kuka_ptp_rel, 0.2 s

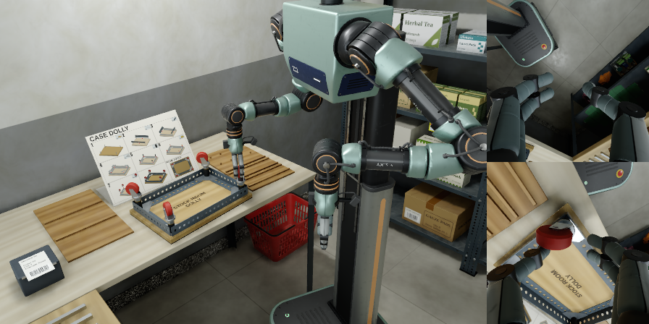R joints -26 12 121 11 -95 -73, 278 -279 134, 0 -1 -100, 18 98 0, 50, tips 0 -33 145, 12 34 147, -12 34 147. L joints -37 46 138 35 -90 -89, 236 312 216, 0 0 -100, 53 85 0, 39, tips 0 29 145, 12 -27 146, -12 -27 146. Torso joints 917. Base. Camera 693 1065 895, -28 -84 -46, -94 34 -6

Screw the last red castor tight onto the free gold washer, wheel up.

R: PTP_REL {A1 -4.61, A2 -0.95, A3 2.78, A4 -1.29, A5 1.73, A6 -8.36}
R: GRIP(52.3)
L: PTP_REL {A1 0.25, A2 -0.42, A3 -0.07, A4 -0.14, A5 -0.37, A6 -0.29}
L: GRIP(38.8)
